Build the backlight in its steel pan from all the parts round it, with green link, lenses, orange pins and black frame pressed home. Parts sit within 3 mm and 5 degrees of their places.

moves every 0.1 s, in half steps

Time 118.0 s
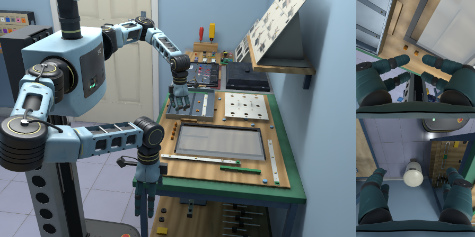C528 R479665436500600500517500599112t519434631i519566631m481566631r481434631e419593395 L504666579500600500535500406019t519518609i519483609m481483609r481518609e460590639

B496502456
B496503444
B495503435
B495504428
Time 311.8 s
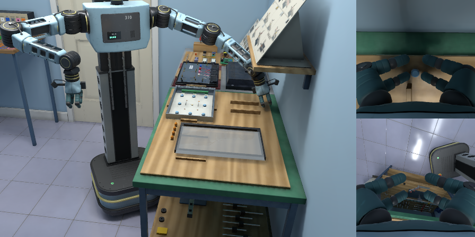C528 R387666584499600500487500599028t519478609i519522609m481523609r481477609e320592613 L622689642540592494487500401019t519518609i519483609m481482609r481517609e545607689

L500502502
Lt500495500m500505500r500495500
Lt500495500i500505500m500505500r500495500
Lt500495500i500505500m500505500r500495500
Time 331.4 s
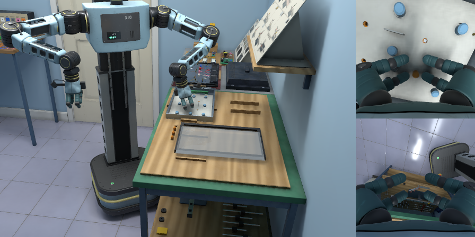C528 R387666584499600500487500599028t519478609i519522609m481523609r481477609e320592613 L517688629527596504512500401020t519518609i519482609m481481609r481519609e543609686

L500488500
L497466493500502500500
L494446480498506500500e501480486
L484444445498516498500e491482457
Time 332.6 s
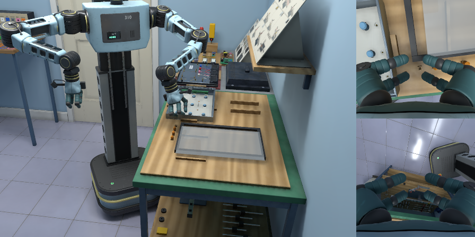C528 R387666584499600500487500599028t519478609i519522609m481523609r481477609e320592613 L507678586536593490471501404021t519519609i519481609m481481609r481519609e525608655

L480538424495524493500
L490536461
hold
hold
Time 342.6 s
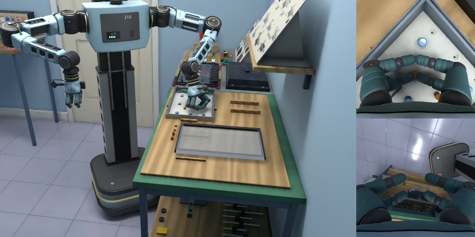C528 R387666584499600500487500599028t519478609i519522609m481523609r481477609e320592613 L531688622525591468420500439000t519506609i519493608m481489606r481509606e548601699

L502518502
L502502502500500500500
L502494502
hold
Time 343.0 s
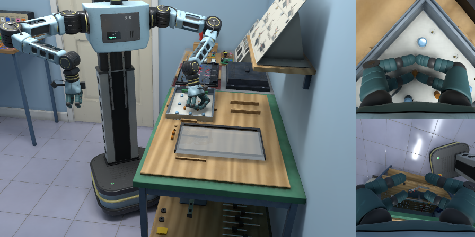C528 R387666584499600500487499599028t519478609i519522609m481523609r481477609e320592613 L531687622524592469420500440000t519506609i519493608m481489608r481509608e548601699

L502496500
hold
L502500500
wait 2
Lt500502500i500498500m500501499r500500499
Lt500508500i500493500m500496500r500506500
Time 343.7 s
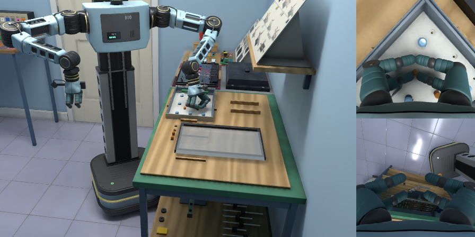C528 R387666584499600500487500599028t519478609i519522609m481523609r481477609e320592613 L531687622524592468420500440000t519507609i519492608m481489609r481509609e548600700

Lt500512500i500489500m500492500r500509500
Lm500492501r500509501
Li500494501
hold
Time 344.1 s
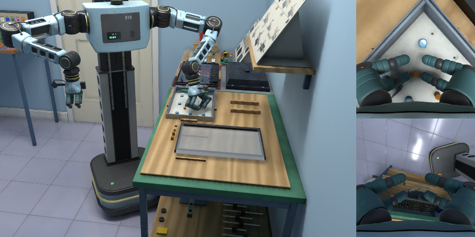C528 R387666584499600500487500599028t519478609i519522609m481523609r481477609e320592613 L531687622524592468420500440019t519518609i519483609m481482609r481518609e548600700

Lm500499500r500501500
hold
L500496502
L498488500
L494464490
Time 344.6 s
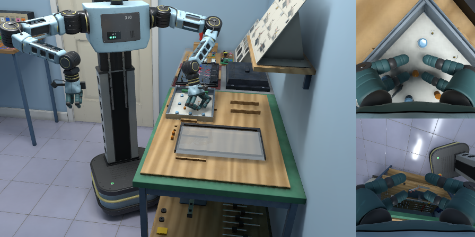C528 R387666584499600500487500599028t519478609i519522609m481523609r481477609e320592613 L531687622525592468420500439021t519519609i519482609m481481609r481519609e548600700

L484442472500496500500
L466442433500492500500
L445460396500486500500
L430480365500482500500
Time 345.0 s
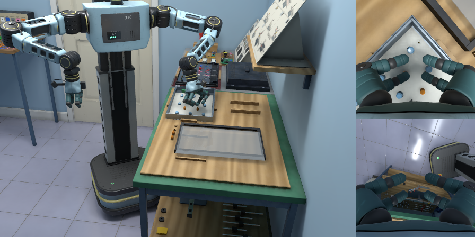C528 R387666584499600500487500599028t519478609i519522609m481523609r481477609e320592613 L527678613526592469423500436021t519519609i519482609m481481609r481519609e547600692

L422492354500480500500
L419496351500480500500
L418496353498480500500e402520351
L418498355498480500500
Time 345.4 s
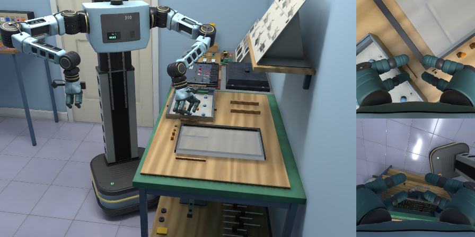C528 R387666584498600500487500599028t519478609i519522609m481523609r481477609e320592613 L514678588529592473431501428021t519519609i519482609m481481609r481519609e535604666

L423504360496482499500
L437522386496486499500
L455538418496490499500
L475536456
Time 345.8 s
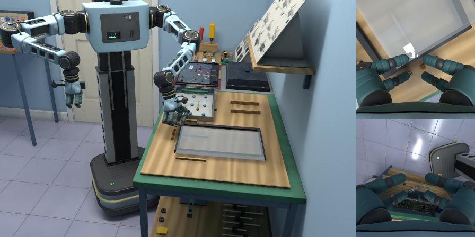C528 R387666584499600500487500599028t519478609i519522609m481523609r481477609e320592613 L503681567531592476438501422021t519519609i519482609m481481609r481519609e515608648

hold
hold
hold
hold
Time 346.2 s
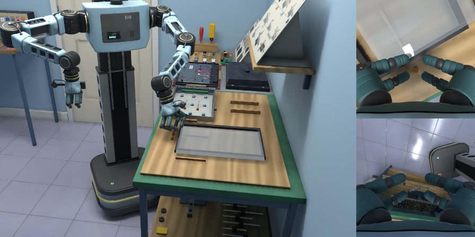C528 R387666584499600500487500599028t519478609i519522609m481523609r481477609e320592613 L502683564532592475439500421021t519519609i519482609m481481609r481519609e511609646

hold
L502500502
hold
L502510502
L502518502
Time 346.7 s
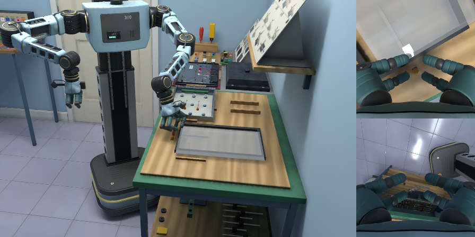C528 R387666584499600500487500599028t519478609i519522609m481523609r481477609e320592613 L502684564532591475439500421021t519519609i519482609m481481609r481519609e511610646

L502528500
L502526500498498500500
L502520502
hold
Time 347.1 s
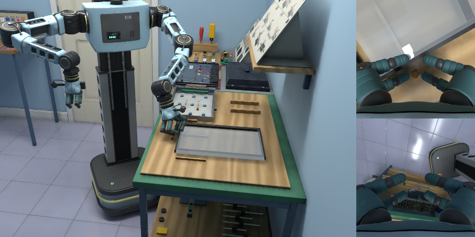C528 R387666584499600500487500599028t519478609i519522609m481523609r481477609e320592613 L502689564532591475439500421021t519519609i519482609m481481609r481519609e509612646

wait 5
L502498502
hold
hold
Lt500496501i500505500m500505500r500495500
L502500502
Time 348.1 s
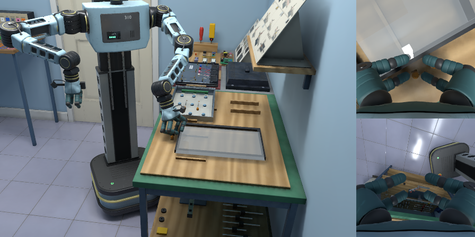C528 R387666584499600500487500599028t519478609i519522609m481523609r481477609e320592613 L502689564532591475439500421017t519517609i519484609m481483609r481517609e508612646

Lt500495501i500505500m500505500r500495500
Lt500495500i500505500m500505500r500495500
Lt500498499i500503499m500502499r500497499
Lt500497498i500505497m500505497r500495497
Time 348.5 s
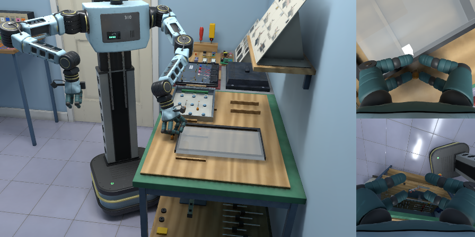C528 R387666584499600500487500599028t519478609i519522609m481523609r481477609e320592613 L502689564532591475439500421007t519512609i519489609m481487609r481513609e508612646

Lt500497496i500506494m500507494r500493494
Lt500497497i500506495m500508495r500493494
L501496504i500504497m500507495r500493495
L501492504
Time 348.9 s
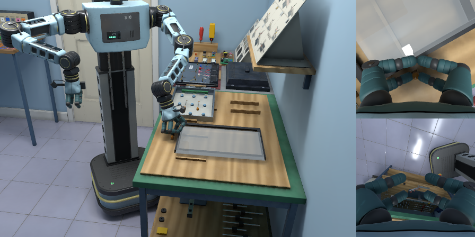C528 R387666584499600500487500599028t519478609i519522609m481523609r481477609e320592613 L502689564532591475439500421000t519509606i519494604m481488608r481512608e508612646

L501486504m500506496
L501478504
L504456511500496502500i500500501
L509436525501486504500
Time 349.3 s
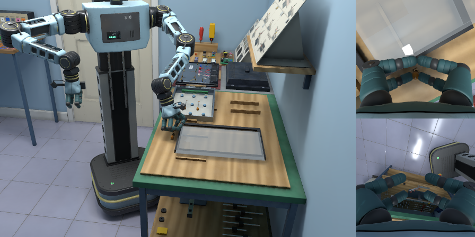C528 R387666584499600500487499599028t519478609i519522609m481523609r481477609e320592613 L502684565532591475440499420000t519509606i519494605m481488608r481512608e510610646

L520436558501466513500
L532452593502442521500
L543472620503424523500
L547488631505416524500
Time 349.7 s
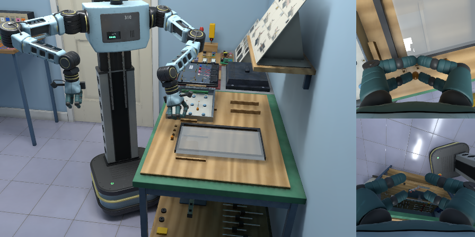C528 R387666584499600500487499599028t519478609i519522609m481523609r481477609e320592613 L507677580529595485469494405000t519509606i519494605m481488608r481512608e523607653

L548496634506412520500i500500499
L546500635508412518500
L546500635509410514500
L546500635510410510500
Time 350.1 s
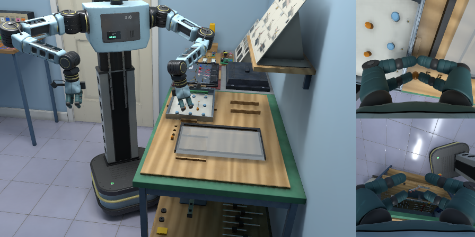C528 R387666584499600500487499599028t519478609i519522609m481523609r481477609e320592613 L514676602522598501519496402000t519509606i519494604m481488608r481512608e535608667

L548500636513410507500
L547500638514410503500
L548500636516410500500
L545500637517410496500
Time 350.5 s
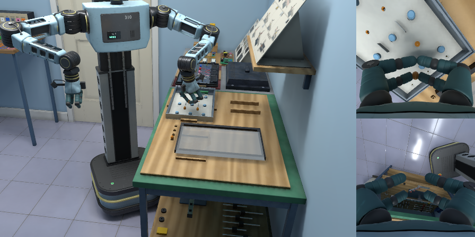C528 R387666584499600500487500599028t519478609i519522609m481523609r481477609e320592613 L522676625516597517565503424000t519509606i519494604m481488608r481512608e543607682

L546502635518412492500
L546502635519412490500
L544508633520416486500
L540518624520422484500
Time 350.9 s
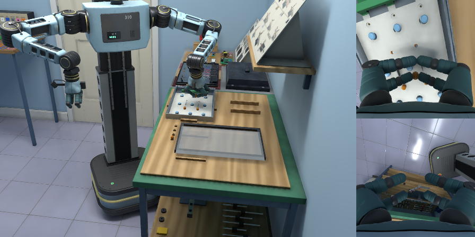C528 R387666584499600500487500599028t519478609i519522609m481523609r481477609e320592613 L529677647509594532594503465000t519509606i519494604m481488608r481512608e547605697

L530538595517440487500
L519554562512462490500
L510546529507482495500
L504528511
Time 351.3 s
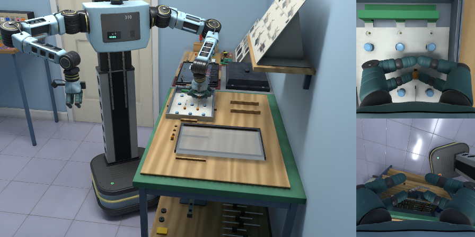C528 R387666584499600500487500599028t519478609i519522609m481523609r481477609e320592613 L532684657506591541599500487000t519509606i519494604m481488608r481512608e547605703

L501508504
hold
hold
hold
hold
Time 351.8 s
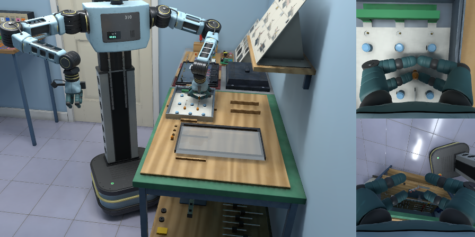C528 R387666584499600500487500599028t519478609i519522609m481523609r481477609e320592613 L532685658506591541599500487000t519509606i519494604m481488608r481512608e547605703

L500504502
L500510502
L500512502
L500512502
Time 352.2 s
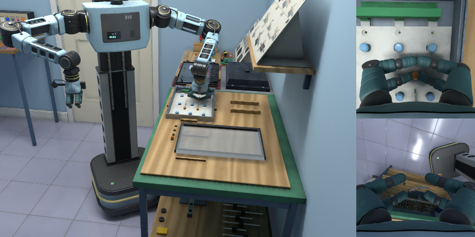C528 R387666584499600500487500599028t519478609i519522609m481523609r481477609e320592613 L532687658505591541599500487000t519509606i519494604m481488608r481512608e547606703

L500510502
L500508502
L500506502
hold
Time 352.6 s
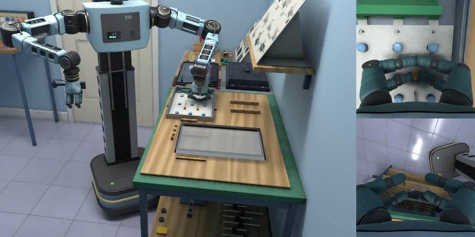C528 R387666584499600500487500599028t519478609i519522609m481523609r481477609e320592613 L532688658506591541599500487000t519509606i519494604m481488608r481512608e546606703

hold
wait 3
L498502500e502496492
hold
hold
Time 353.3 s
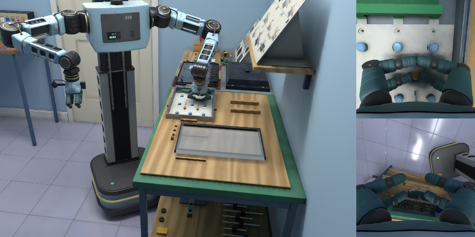C528 R387666584499600500487500599028t519478609i519522609m481523609r481477609e320592613 L532688657506591540599500487000t519509606i519494604m481488608r481512608e547606702

Lr500494496
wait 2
L500502502i500499501m500505497r500495497
L500504502t500503502i500496503m500502499r500498499
Lt500505503i500492504m500498501r500502501
Lt500506503i500491504m500496502r500504502
Lm500496502r500504502
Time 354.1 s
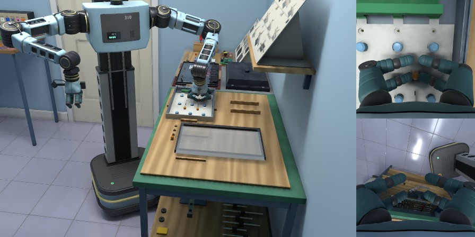C528 R387666584499600500487500599028t519478609i519522609m481523609r481477609e320592613 L532688657506591540599500487009t519513608i519488608m481487607r481513608e547605702

Lm500496502r500504502
Lr500504502
L500502502m500496502
L500496502m500496503r500504503
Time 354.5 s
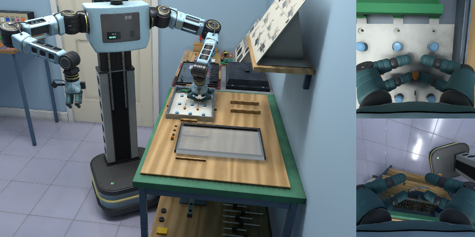C528 R387666584499600500487500599028t519478609i519522609m481523609r481477609e320592613 L532688657506591540599500487015t519515609i519485609m481486607r481514607e547605702

L500488500m500496503r500505503
L500488500m500496503r500504503
Lm500499501r500501501
Lm500501499r500498499
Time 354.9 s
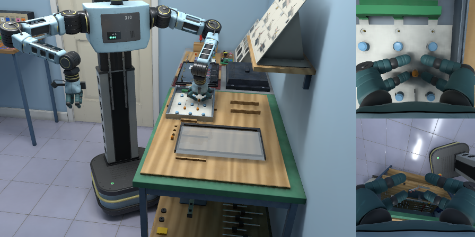C528 R387666584499600500487500599028t519478609i519522609m481523609r481477609e320592613 L532687657506591541599500487015t519515609i519484609m481482610r481518610e547605702

Lm500502499
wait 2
Lt500495500i500505500m500505500r500495500
Lm500505500r500495500
Lt500495500i500505500m500505500r500495500
